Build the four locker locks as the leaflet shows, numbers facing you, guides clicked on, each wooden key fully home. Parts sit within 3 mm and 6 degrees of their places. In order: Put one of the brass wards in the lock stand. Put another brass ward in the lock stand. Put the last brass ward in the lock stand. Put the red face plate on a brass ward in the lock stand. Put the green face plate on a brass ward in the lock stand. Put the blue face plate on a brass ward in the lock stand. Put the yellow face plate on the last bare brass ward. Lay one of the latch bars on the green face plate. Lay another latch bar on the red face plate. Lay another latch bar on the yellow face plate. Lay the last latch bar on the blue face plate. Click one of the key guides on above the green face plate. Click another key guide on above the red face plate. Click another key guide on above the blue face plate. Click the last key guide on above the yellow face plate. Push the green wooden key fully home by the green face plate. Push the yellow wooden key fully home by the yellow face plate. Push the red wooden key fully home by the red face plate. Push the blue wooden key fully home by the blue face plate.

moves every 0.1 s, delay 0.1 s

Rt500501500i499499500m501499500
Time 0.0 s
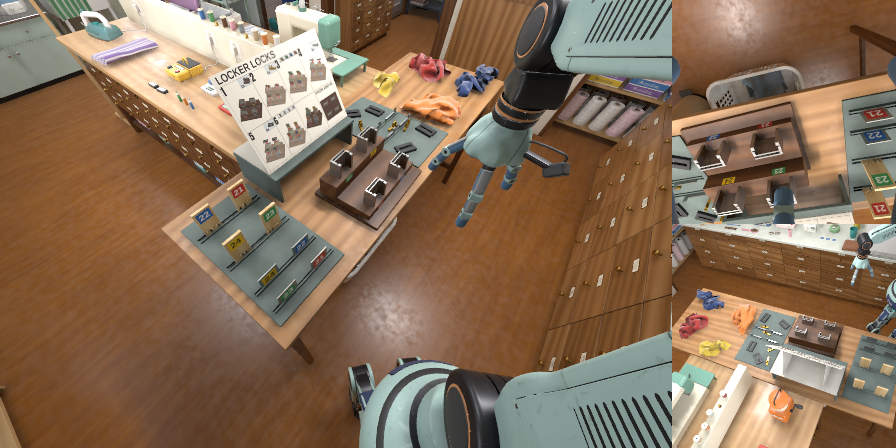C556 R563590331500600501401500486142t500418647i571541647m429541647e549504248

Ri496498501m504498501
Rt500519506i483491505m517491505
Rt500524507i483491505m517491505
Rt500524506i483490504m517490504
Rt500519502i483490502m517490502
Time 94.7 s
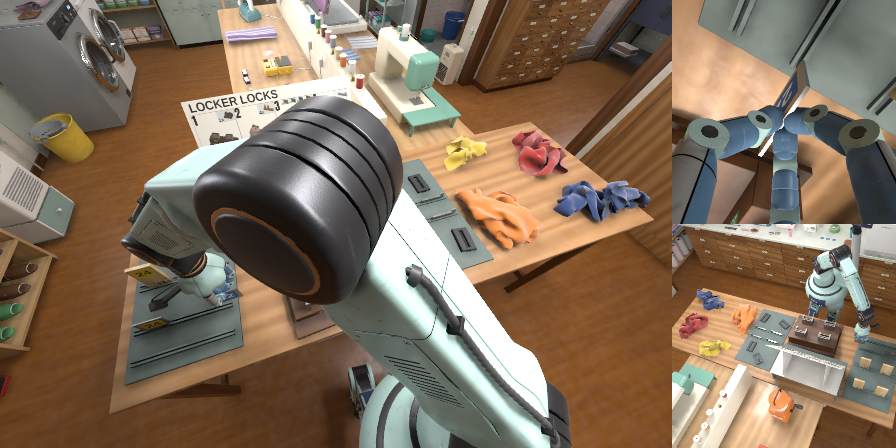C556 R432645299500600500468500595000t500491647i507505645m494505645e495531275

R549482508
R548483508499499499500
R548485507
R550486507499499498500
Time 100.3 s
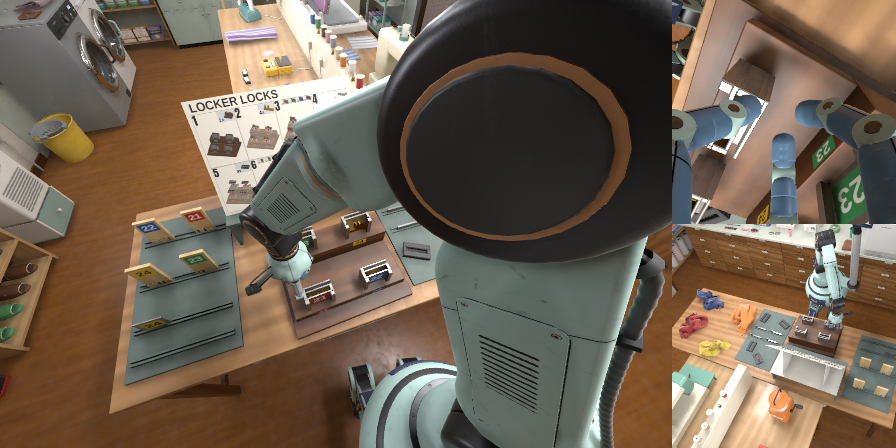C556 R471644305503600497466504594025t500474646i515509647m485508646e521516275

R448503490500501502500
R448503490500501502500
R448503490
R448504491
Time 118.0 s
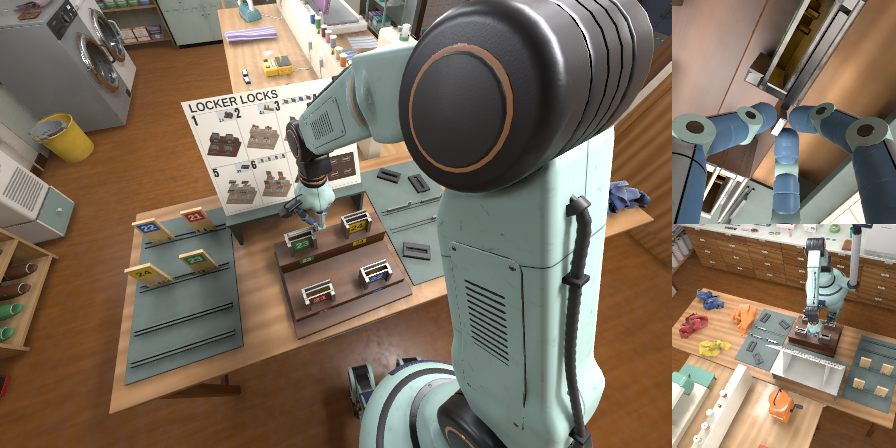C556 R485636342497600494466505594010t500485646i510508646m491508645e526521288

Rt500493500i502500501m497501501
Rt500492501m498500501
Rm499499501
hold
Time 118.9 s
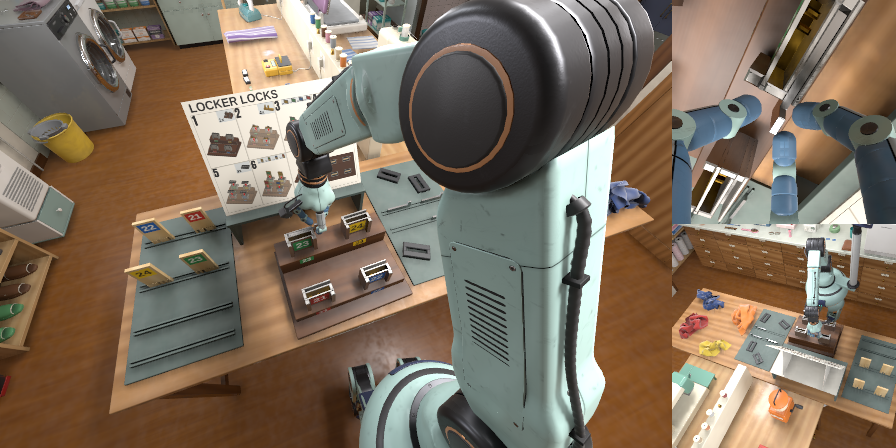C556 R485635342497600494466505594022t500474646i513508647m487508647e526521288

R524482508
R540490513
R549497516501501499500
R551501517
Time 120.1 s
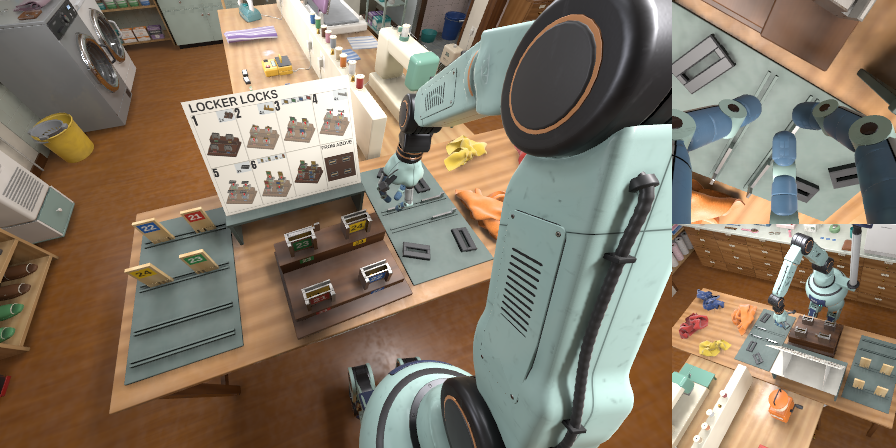C556 R542635362498600496467503594022t500474646i513508647m487508647e547521293

R548514515502501498500
R548516516
R548517516
R547518516501500499500
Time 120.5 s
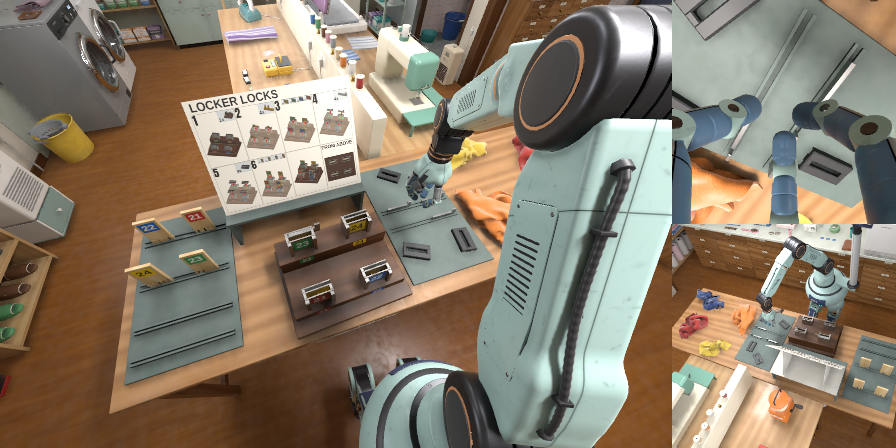C556 R564642369499600498468502595022t500474646i513508647m487508647e555526300

R546519516
R545521515502501499500
R545524515
R543525514
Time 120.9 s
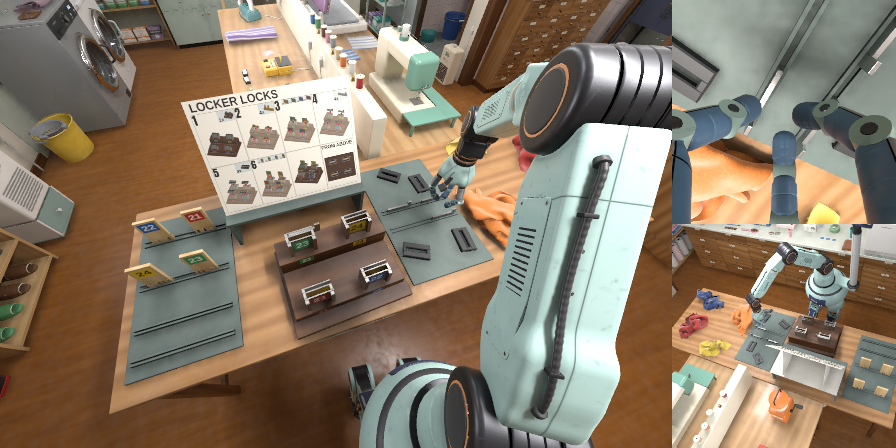C556 R585651376499600499468501595022t500474646i513508647m487508647e565535308

R534522511501500499500
R524517508
R512508504
hold
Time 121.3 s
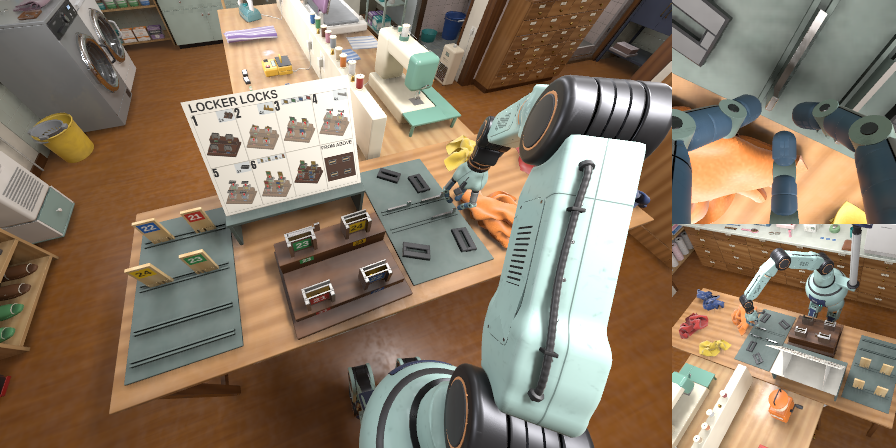C556 R598659380500600499468500595022t500474646i513508647m487508647e573545314

hold
hold
R499508500
R499516499
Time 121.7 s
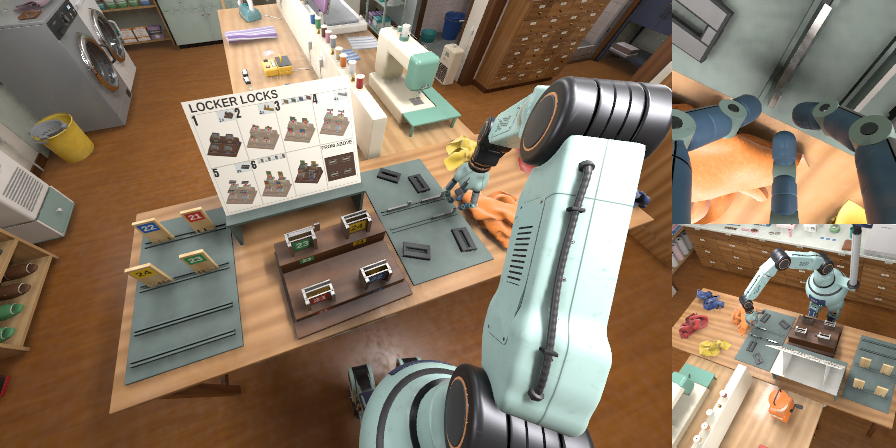C556 R598660381500600500468500595022t500474646i513508647m487508647e574546315

R500518498
R501515498
R501509498
hold
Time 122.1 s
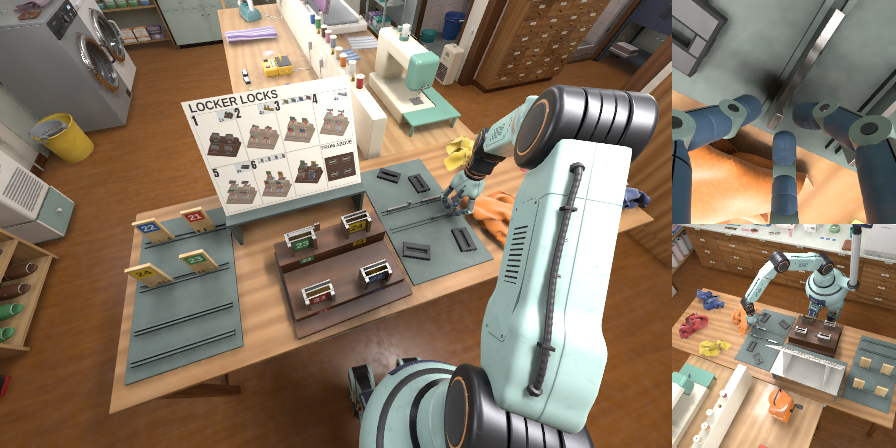C556 R598667380500600500468500595022t500474646i513508647m487508647e574549316

R500500500
hold
Rt500504502i496497500m505497499
Rt500505501
Rt500505501i495497499m505497499
Rt500505501i494496498m505497498
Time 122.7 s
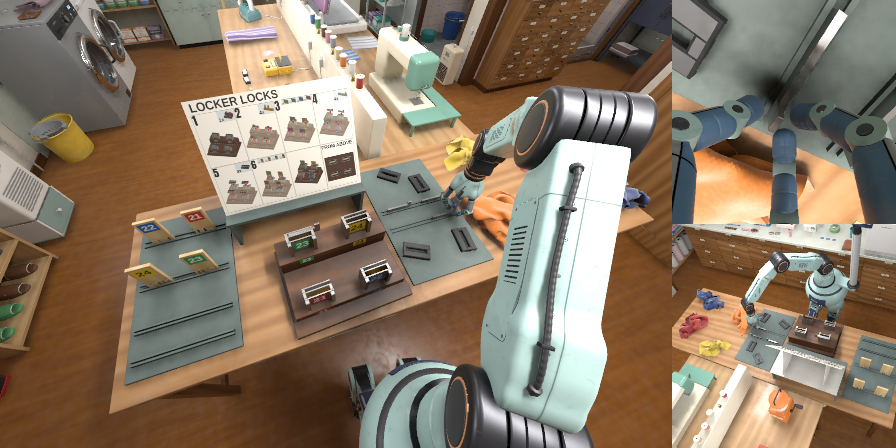C556 R598667380500600500468500595016t500477648i511506647m490506646e574549317

Rt500505500i494497497m505497498
Rt500507499i496498498
Rt500508499
Rt500508499i497499499
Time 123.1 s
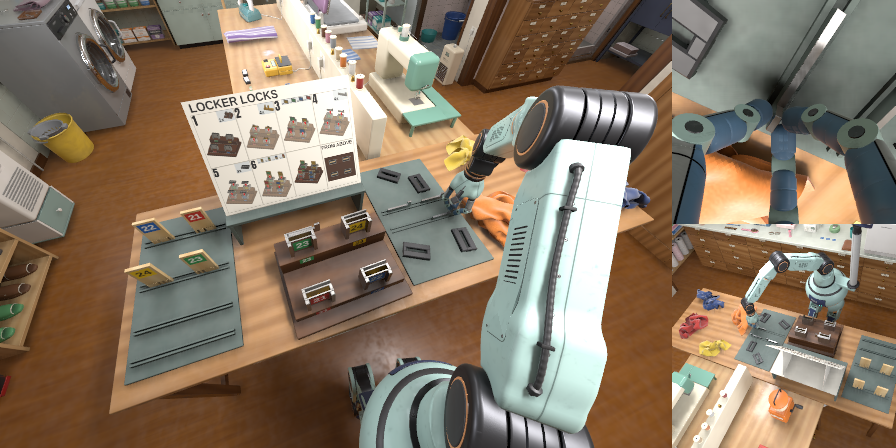C556 R598667380500600500468500595005t500483648i507503645m493503645e574549317

Rt500508498
Rt500510497
Rt500511495m504497498
Rt500513494i494495496m506494496
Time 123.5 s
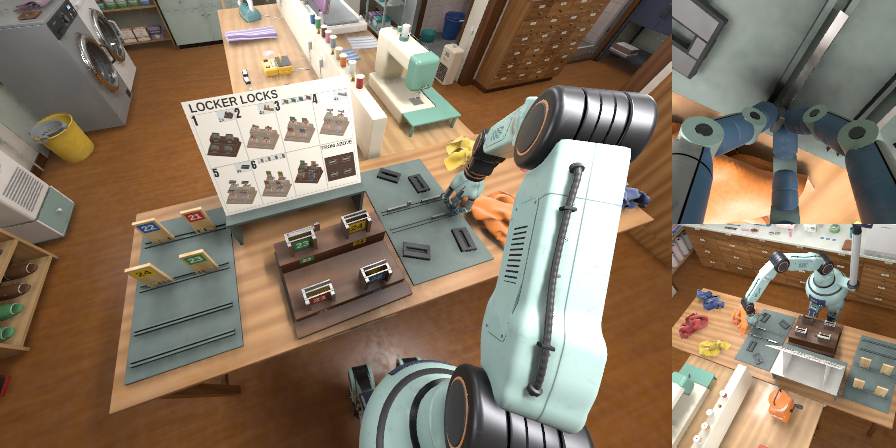C556 R598667380500600500468500595004t500487648i507505646m494505646e574549317

Rt500514492i494492495m506492495
R499499500t500514492i495491495m505491495
R498491499t500514492
R494482496i496493497m504493497
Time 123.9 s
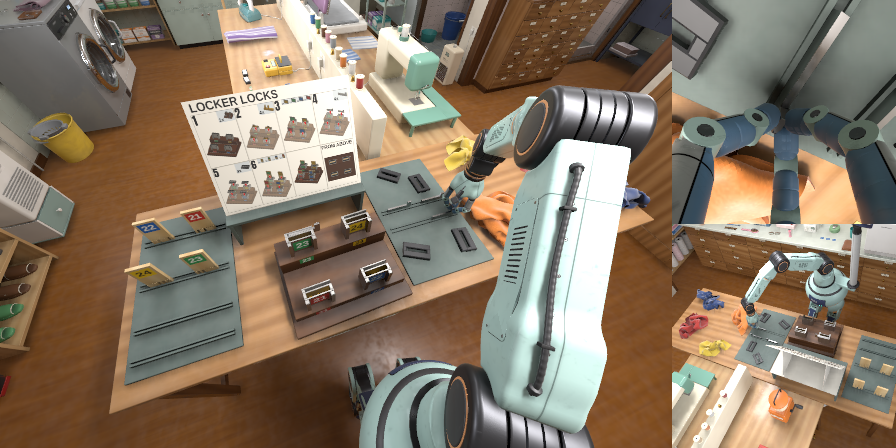C556 R598667380500600500469500595003t500488648i506505646m494505646e574549316

R482477488
R470476479499500501500
R462476474
R459478472499500502500
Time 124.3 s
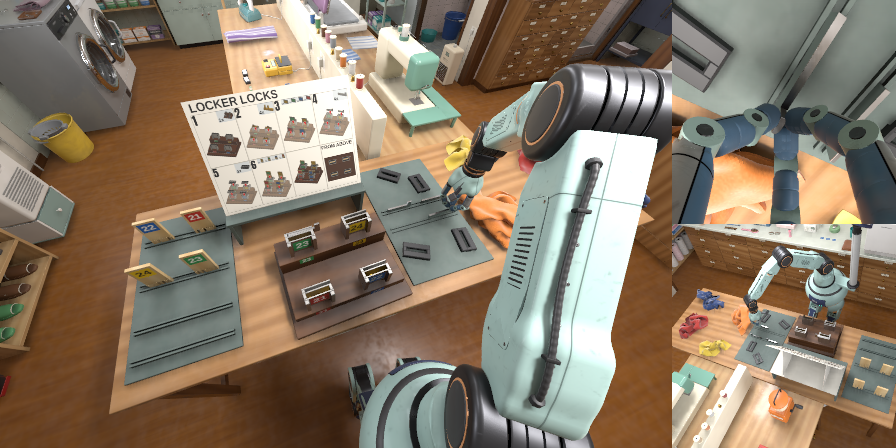C556 R591658374500600500468500595003t500488647i507505646m494505646e569539311

R458479471499499502500
R457480470
R456482470498499501500
R457484471498499502500
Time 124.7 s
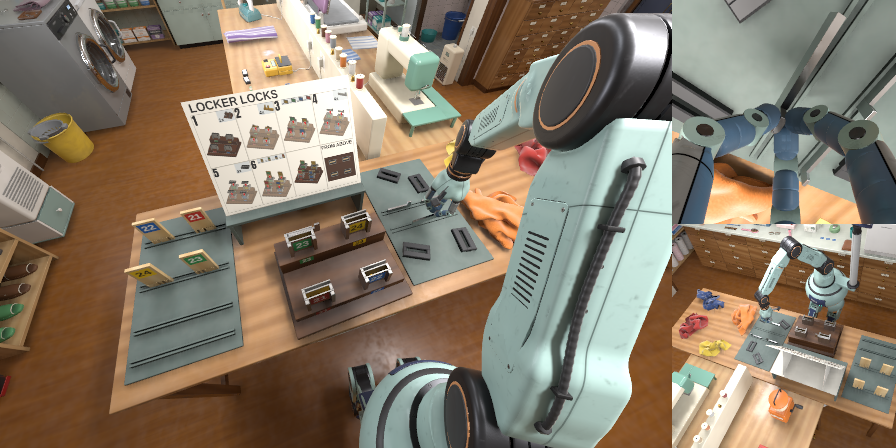C556 R570648360498600500468500595003t500488647i507505646m494505646e558524297

R457485470
R458486470498500502500
R456487469498499502500
R455489469498499502500
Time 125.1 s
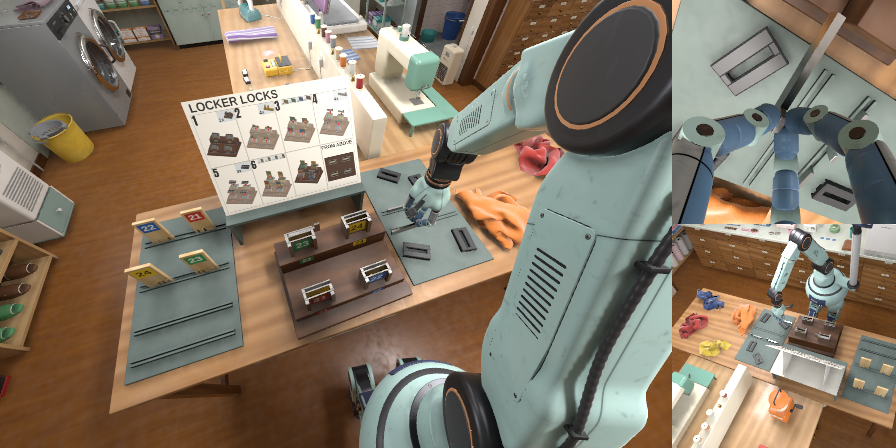C556 R554642349497600498467501594003t500488647i507505646m494505646e552517288

R455490470
R456492470499500502500
R456494470498499502500
R455496469498499502500
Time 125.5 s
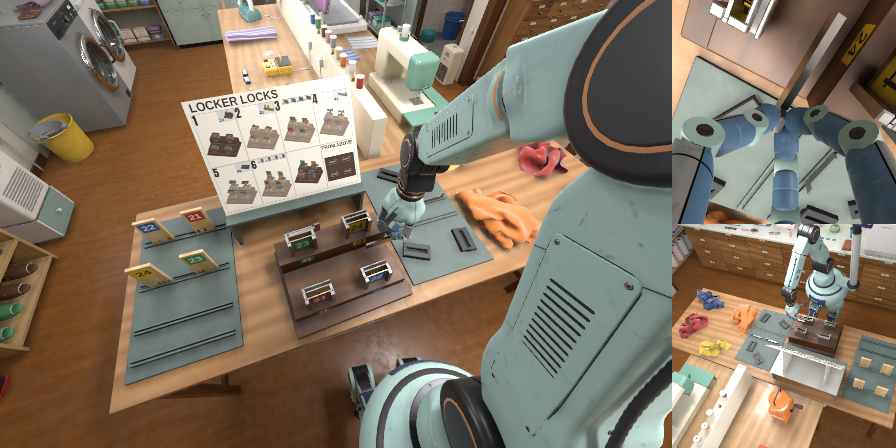C556 R534638335495600497466501594003t500488647i507505646m494505646e546512277

R455498469499499502500
R456501470499499502500
R456506470498500502500
R458509472498500502500
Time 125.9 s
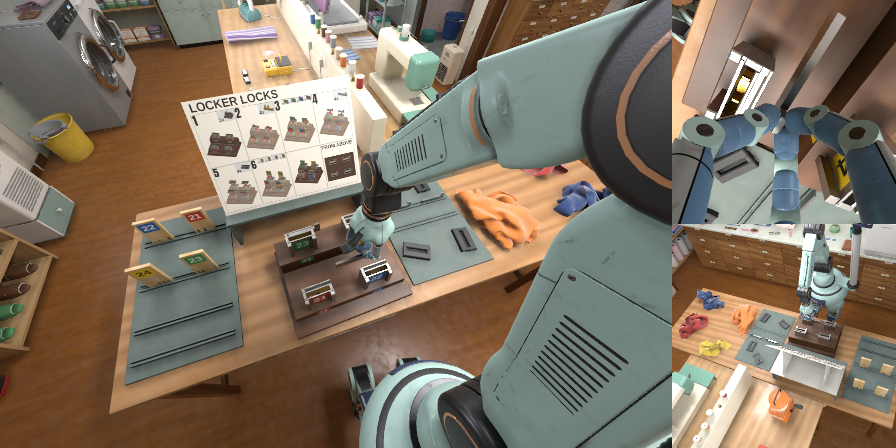C556 R514637321494600496465502594003t500488647i507505646m494505646e542509271

R465510477499499502500
R476510484
R487506491499500502500
hold
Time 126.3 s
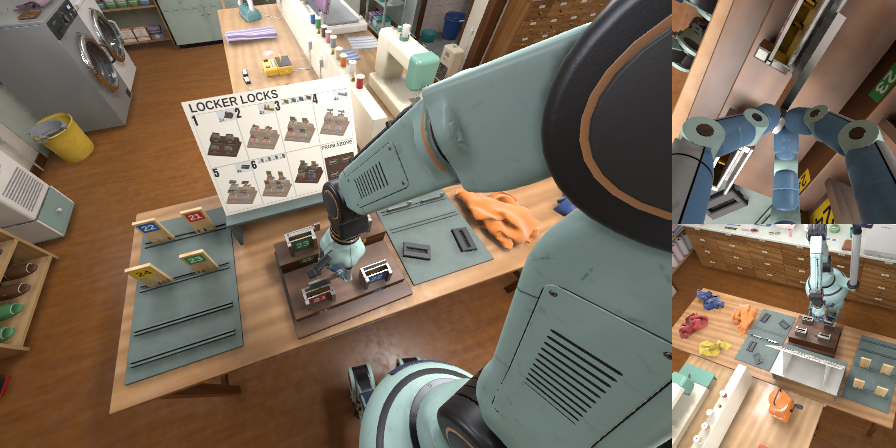C556 R499641311493600494464502593003t500488647i507505646m494505646e537510271

hold
hold
R499504500501501502500
R499508499502503503500
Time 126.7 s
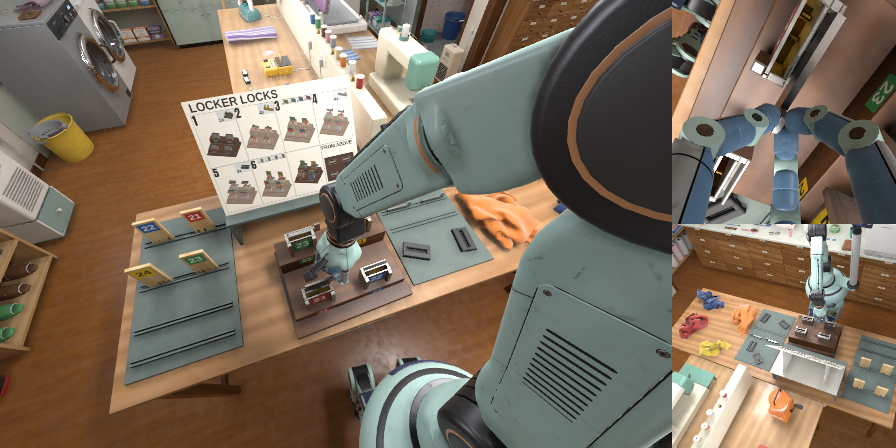C556 R498642310491599494464502593003t500488647i507505646m494505646e536511272

R500508499
R500508500
R500509500501500497500
R499509500503500494500
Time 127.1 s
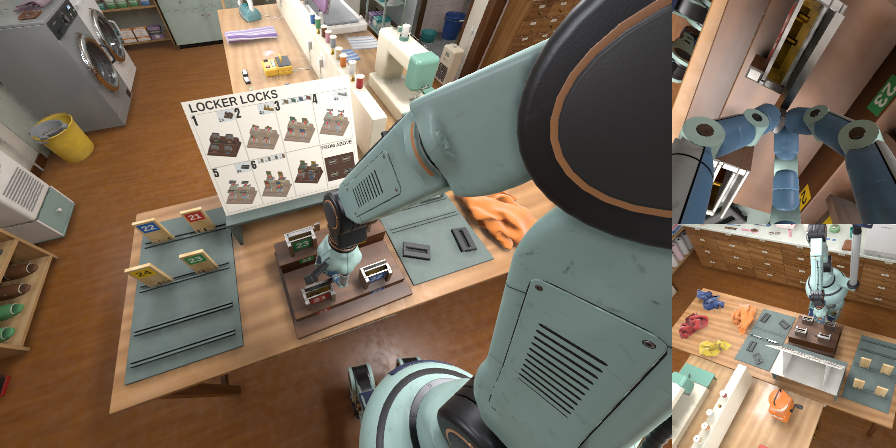C556 R498645310488599496467500594003t500488647i507505646m494506646e535511273

R499506500503500494500
R499504500502500496500
hold
hold
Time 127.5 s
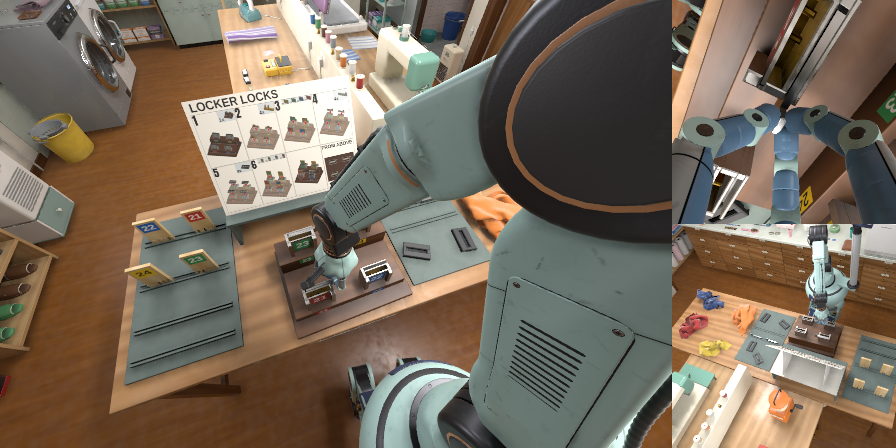C556 R498648310496600499467499594003t500488647i507505646m494506646e532513275

hold
Rt500497499i504502500m496502500
Rt500496499
Rt500495499
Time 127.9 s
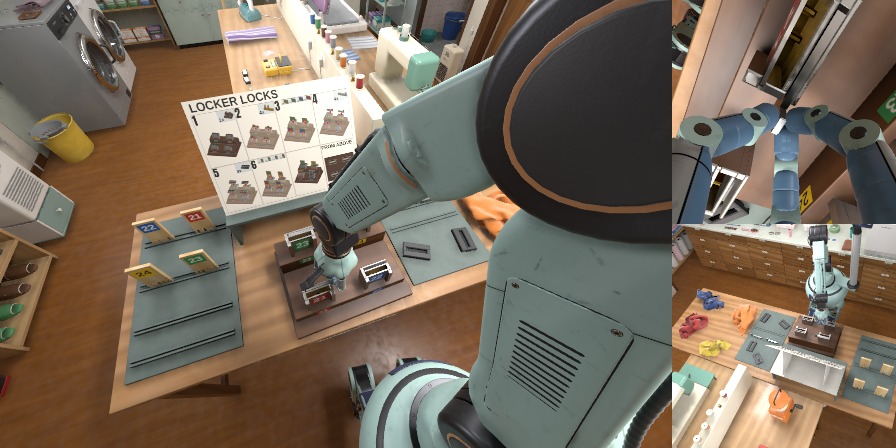C556 R498648310496600499467499594006t500486647i508506646m493506646e532513275

Rt500495499i504502500m496502500
R500501500t500495499i504502500m496502500
Rt500493500
Rt500492501i501500501m498500501
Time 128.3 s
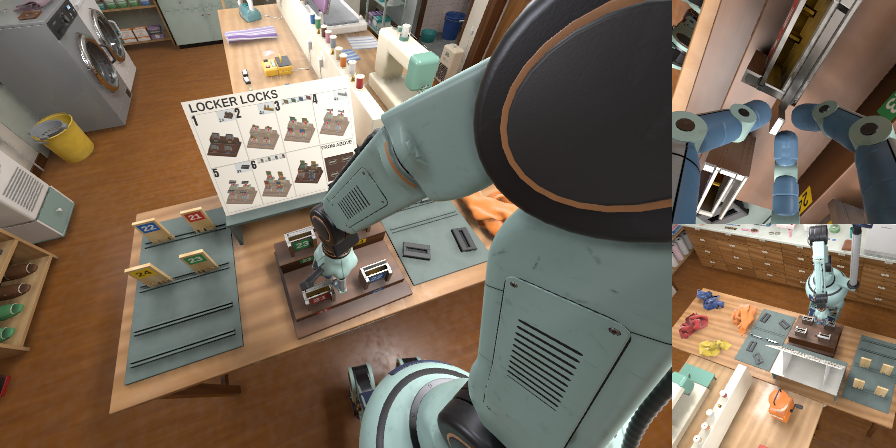C556 R497648310496600499467499594017t500480646i512508646m488509646e532513275

Rm499499501
hold
Ri500499500
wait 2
R501488502
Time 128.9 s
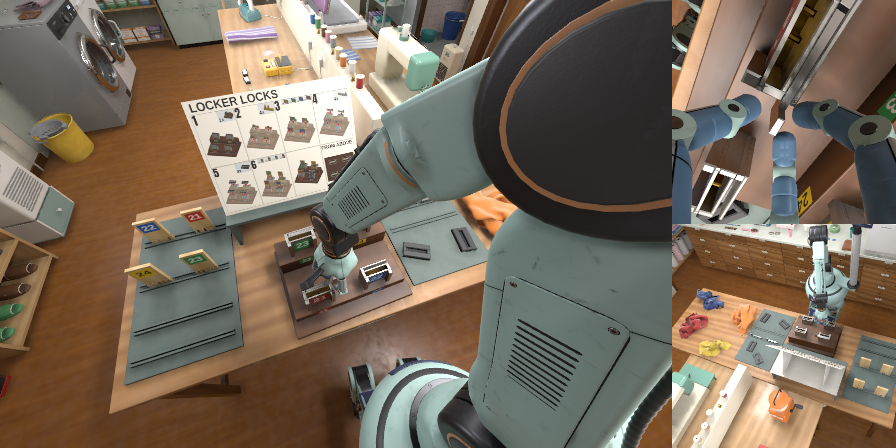C556 R498648310496600499467499594023t500473647i513508647m487508647e532513275

R504477505
R517475513
R529477522
R535482529500500499500
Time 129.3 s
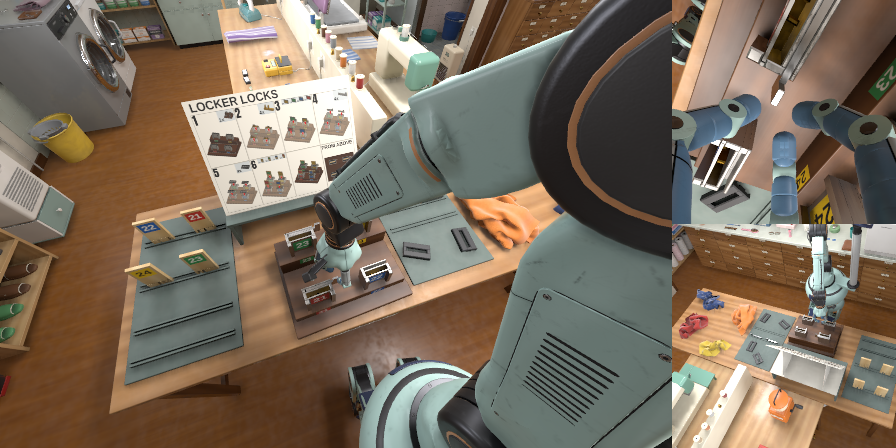C556 R501641313496600500467499594023t500473647i513508647m487508647e537510270

R538488533
R537493535500501499500
R537496537
R536499538500500498500
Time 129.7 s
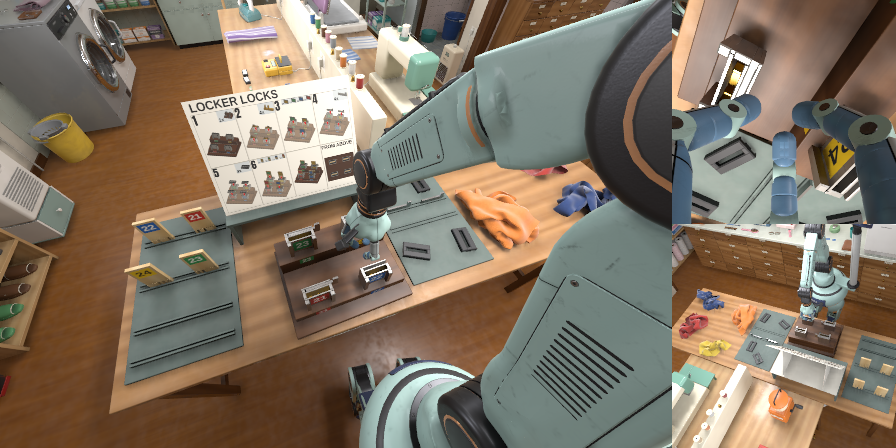C556 R517634327496600499467499594023t500473647i513508647m487508647e542509271

R535502539
R533505540
R532508540501501499500
R531510541
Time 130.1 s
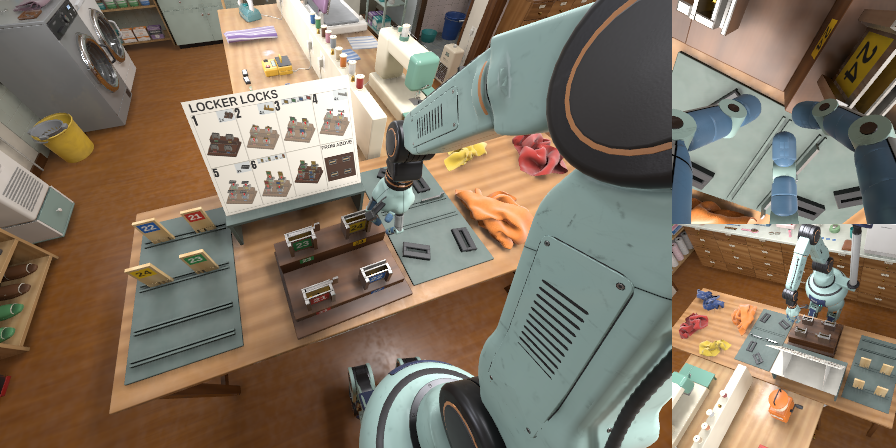C556 R532635344498600499467500594023t500473647i513508647m487508647e545514281

R530513542
R529517542501500498500
R528519542
R525522540501501499500
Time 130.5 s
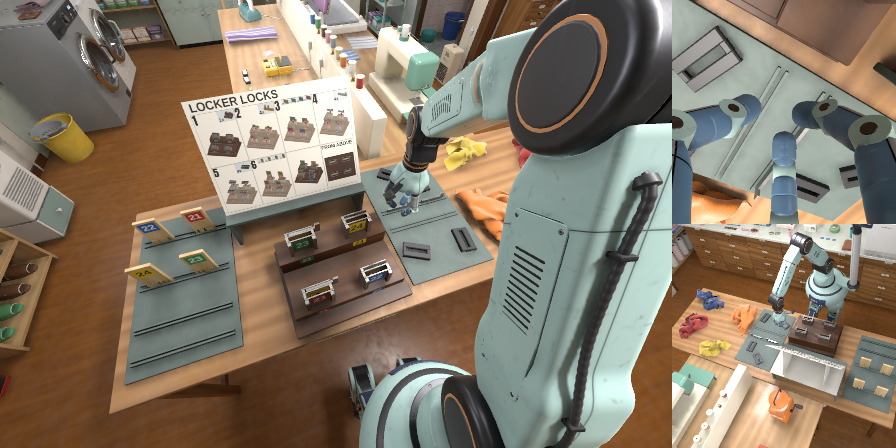C556 R547641364499600499468501595023t500473647i513508647m487508647e550525299

R524525539
R523529538
R521531536501500499500
R516527528
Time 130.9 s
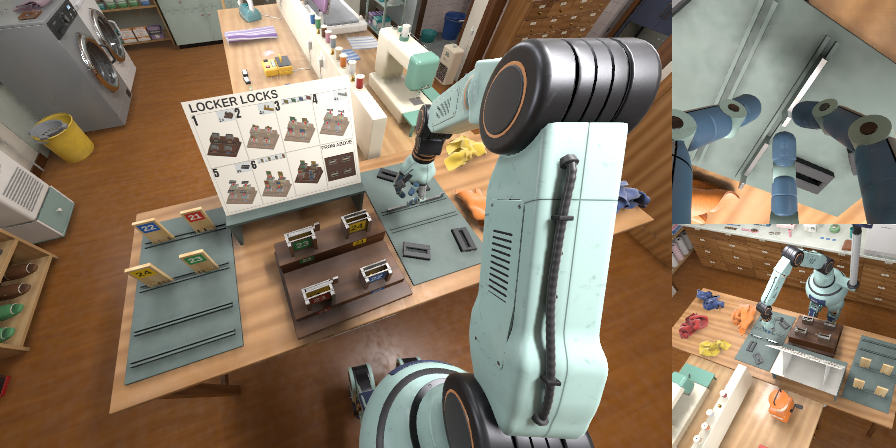C556 R556651379499600499469501595023t500473647i513508647m487508647e553536310

R510521519
R505512510
hold
hold
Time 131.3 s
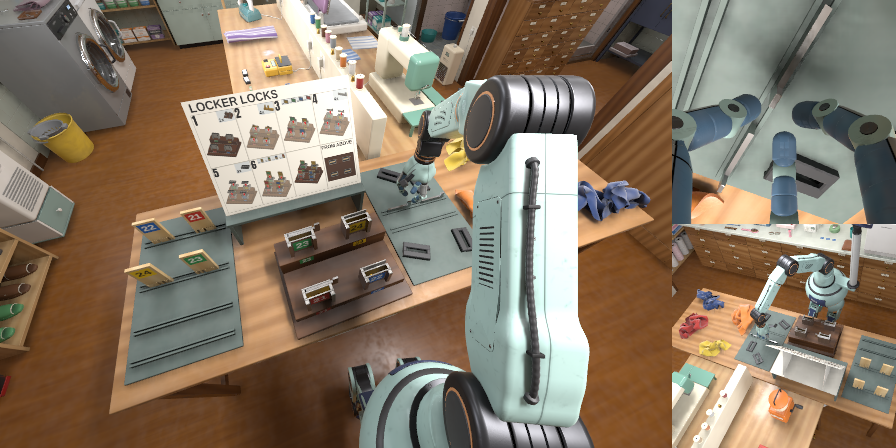C556 R561659388500600499469501595023t500473647i513508647m487508647e556546318

hold
R500508500
R500516499
R500519498
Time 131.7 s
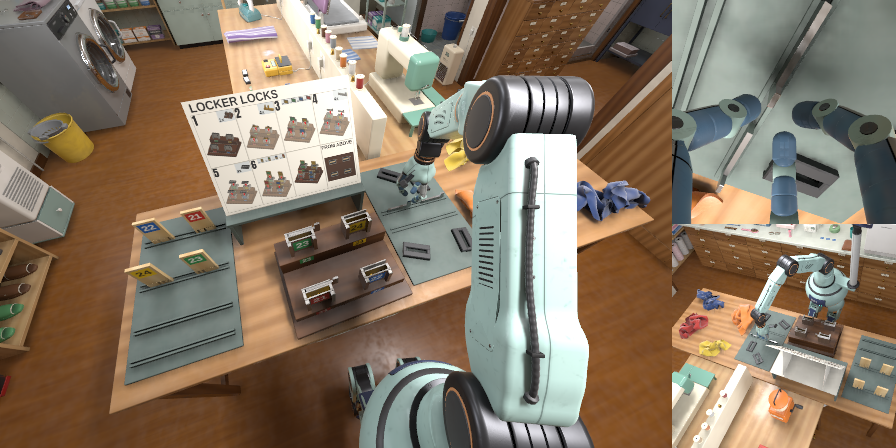C556 R562662388500600500469500595023t500473647i513508647m487508647e556548319

R500516498
R500510498
hold
hold
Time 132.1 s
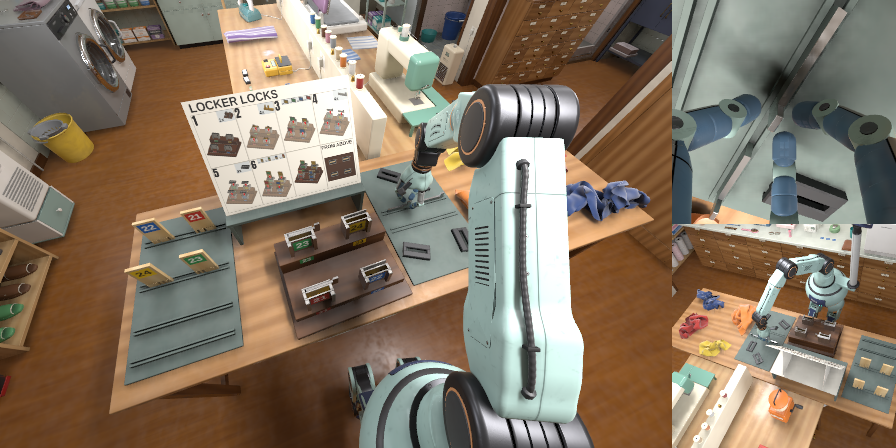C556 R561667388500600500469500595023t500473647i513508647m487508647e556550320

hold
Rt500505501i495497499m504497499
hold
Rt500505501i495497499m504497499
Rt500505501i495497498m505497499
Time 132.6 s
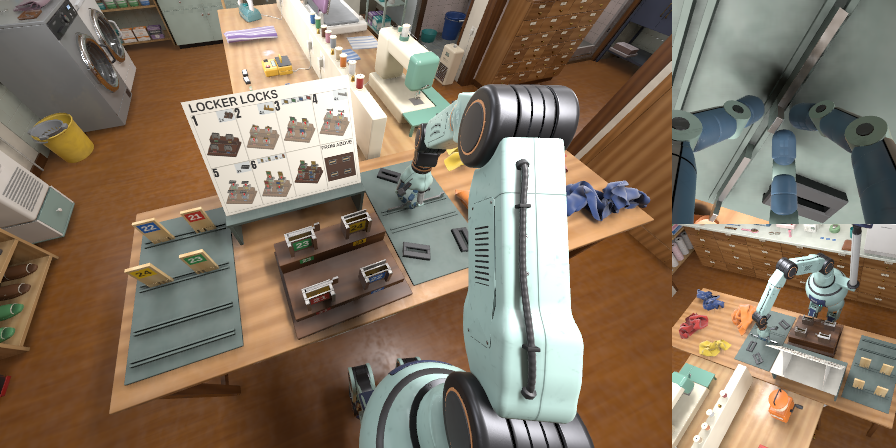C556 R561667388500600500469500595016t500477648i510506646m489506646e556550320

Rt500506500i495497498m505497499
Rt500507500m505497499
Rt500508498
Rt500509498
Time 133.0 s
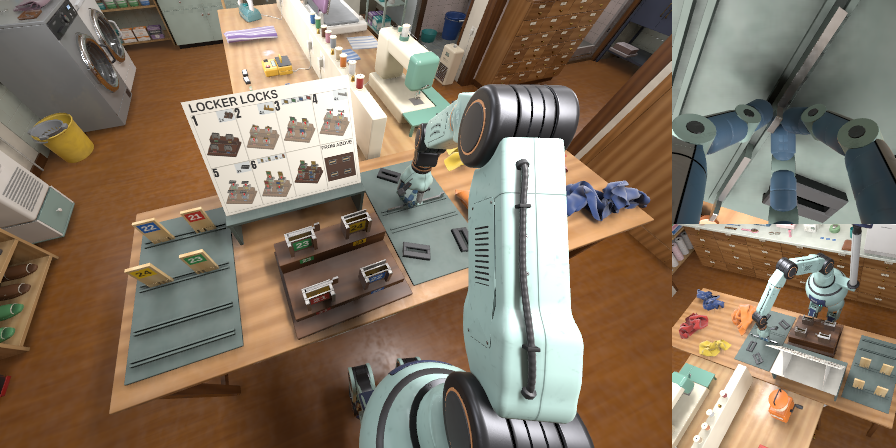C556 R561667388500600500469500595005t500483648i506503645m493503646e556550320

Rt500510497m503499498
Rt500510496i496498498
Rt500512495i494495497m506496496
Rt500513493i494494496m507494495
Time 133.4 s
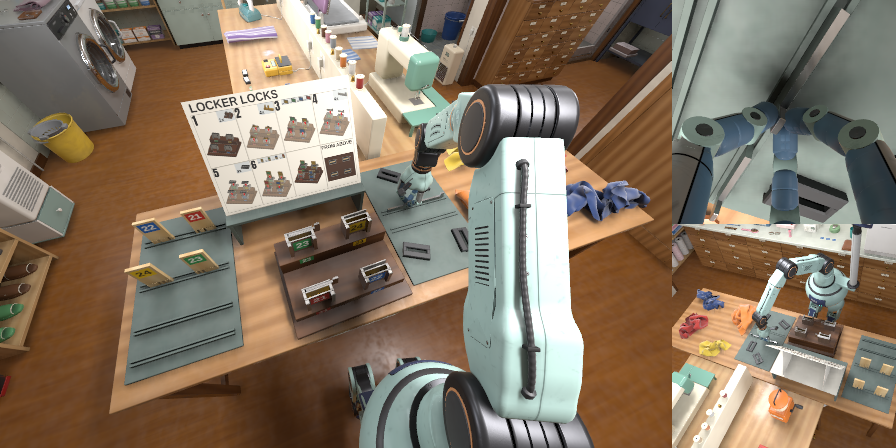C556 R561667388500600500469500595004t500487648i506505646m493505646e556550320

R500498500t500514493i494493496m506493496
R499490500t500514492i494492495m505492495
R497480499t500514492i495493496m505491495
R489469496500499501500
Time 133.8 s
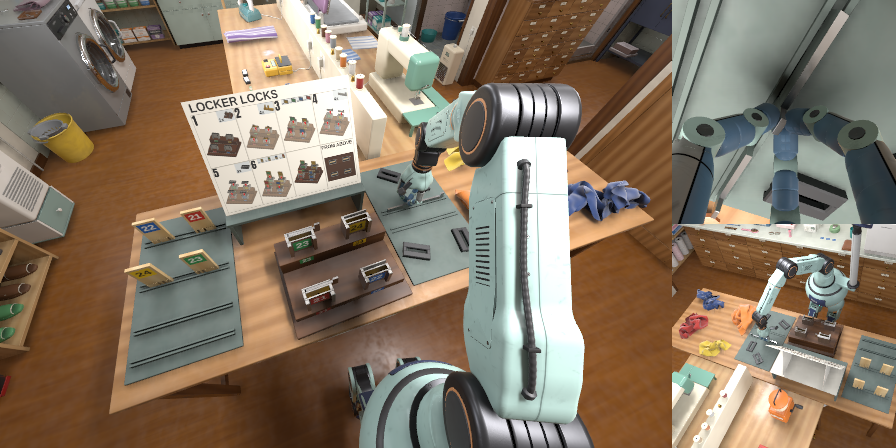C556 R561666387500600500469500595003t500488648i506505646m494505646e556549319

R480461491499499501500
R473458486498499502500
R470458483498499502500
R469460480498499502500
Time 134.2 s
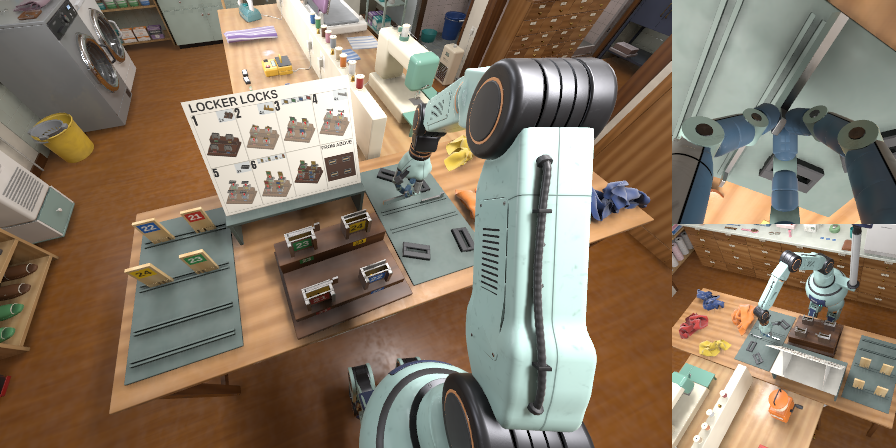C556 R554650384498600499468500595003t500488647i506505646m493505645e552538312

R467463477498499503500
R466467474498499503500
R466470471498498503500
R466477468498498503500
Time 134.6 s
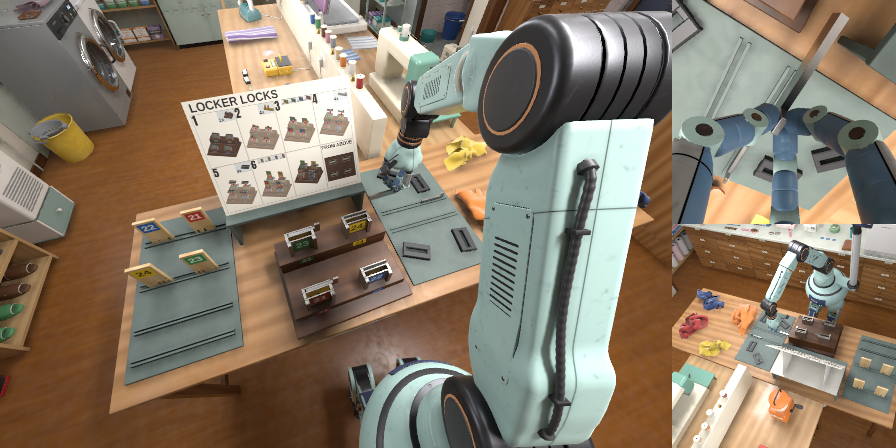C556 R539633373495600497466501594003t500488647i506505646m493505645e547526300

R466484466497499503500
R473497471
R482508480
R491509490499499501500
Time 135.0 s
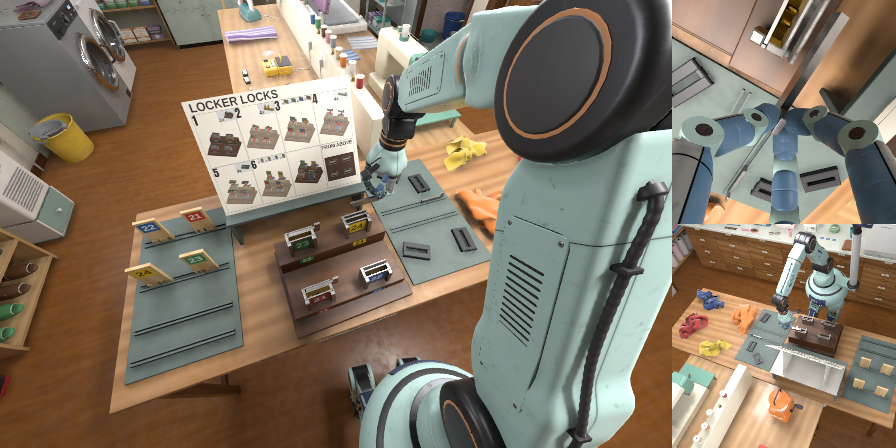C556 R526627360492600495464502593003t500488647i506505646m493505645e543519290

hold
hold
hold
R499503499500500502500
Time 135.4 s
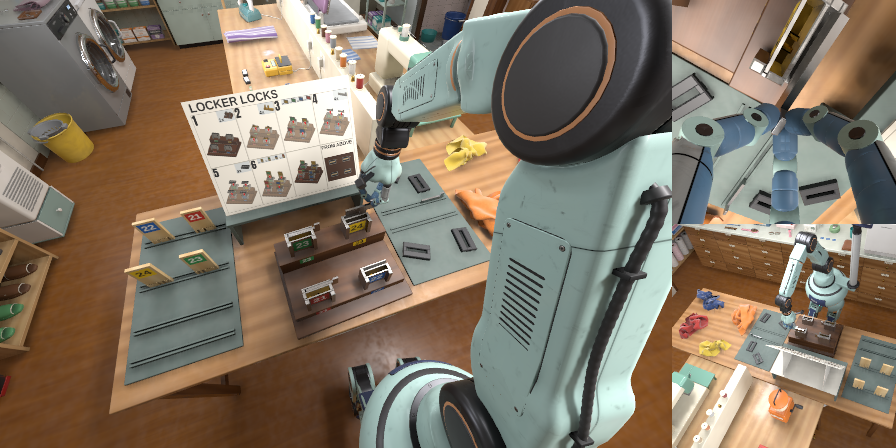C556 R523629357492599494464502593003t500488647i506505646m493505645e543519290

R498507498501500504500
R499508499
R500508500
R499509500501500497500
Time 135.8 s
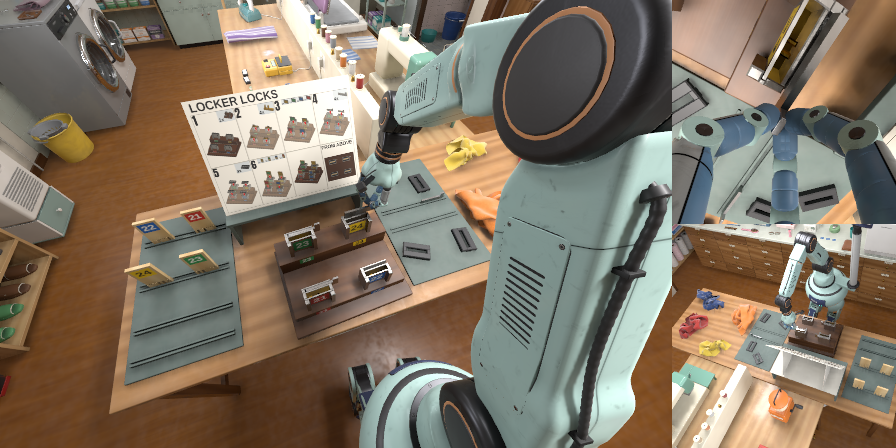C556 R523632357488599495463500593003t500488647i506505646m493505645e543519290

R499509499502500494500
R499507499503500494500
R499505500502500496500
hold
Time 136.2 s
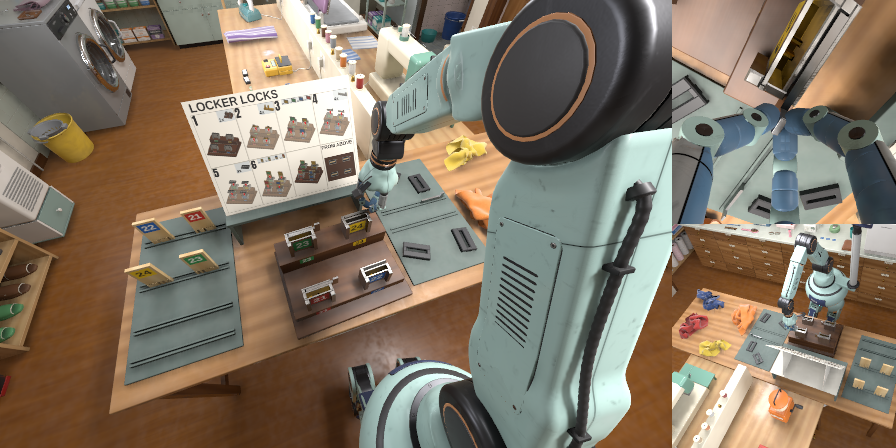C556 R523635357495600498464500593003t500488647i506505646m493505645e541520291

hold
hold
Rt500496499i504502500m496502500
hold
Rt500495499
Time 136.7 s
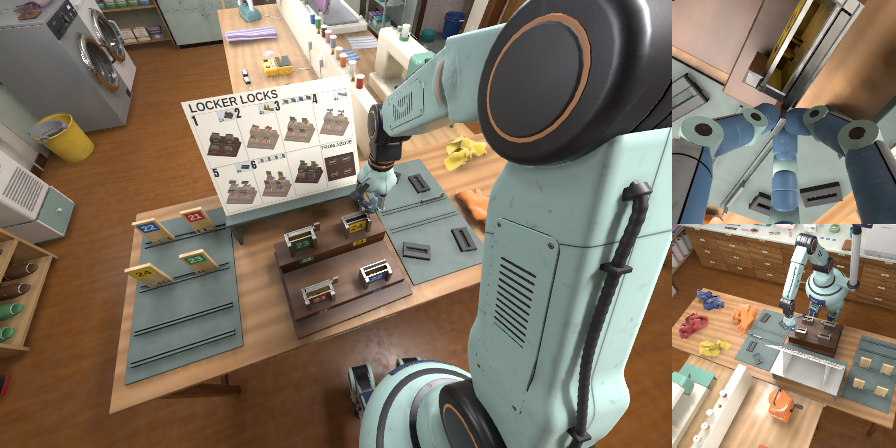C556 R522636357496600498464500593004t500487647i506505645m493505645e541520291

Rt500495499i504502500m496502500
Rt500495499i504502500m496502500
Rt500493500i503501501m497501501
Rt500493501
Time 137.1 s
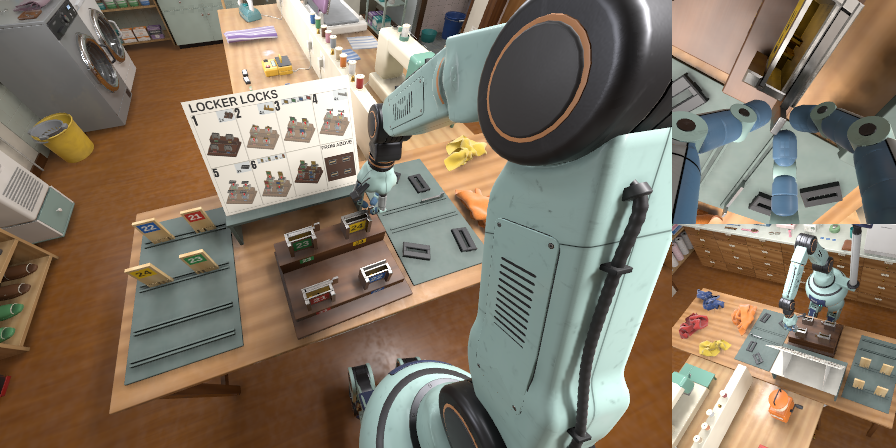C556 R522636357496600498464500593015t500480646i511508645m488508645e541520291

hold
hold
R502490502
R506482506
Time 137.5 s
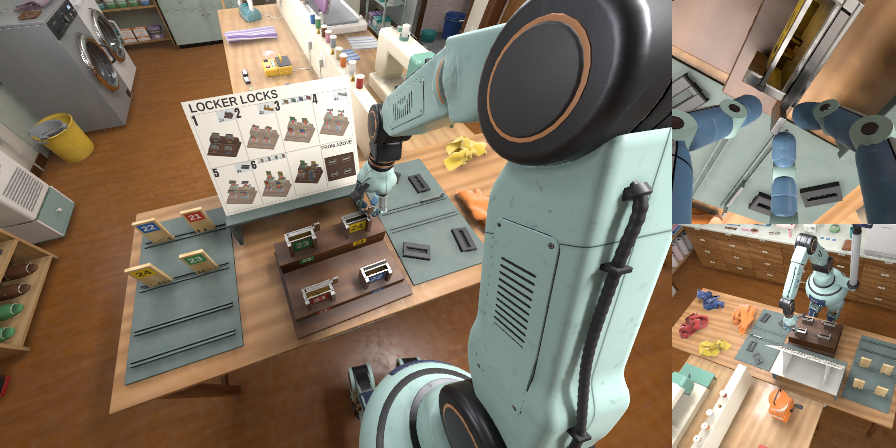C556 R522636357496600498464500593022t500474647i513508646m486508646e541520291

R519488516500501499500
R533500526
R540509530
R541513529501501499500
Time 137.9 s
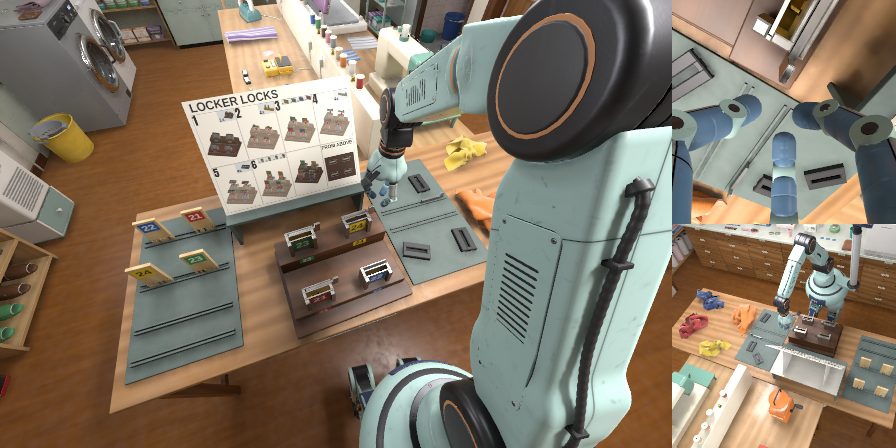C556 R531632364497600498464501593022t500474647i513508646m486508646e544521293

R541515528
R541516527501501499500
R541518526501501499500
R542519526501501499500
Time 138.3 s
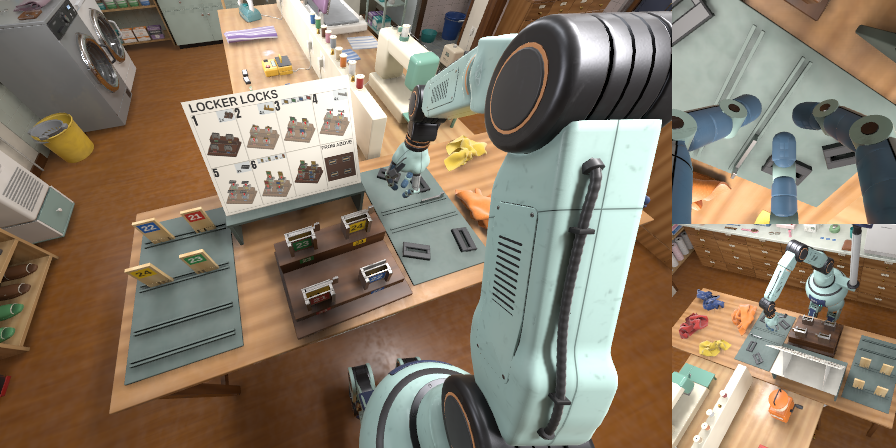C556 R549638376497600498466501594022t500474647i513508646m486508646e550529303

R542519525501501499500
R541520523501501499500
R541521521501501499500
R542522521501501499500
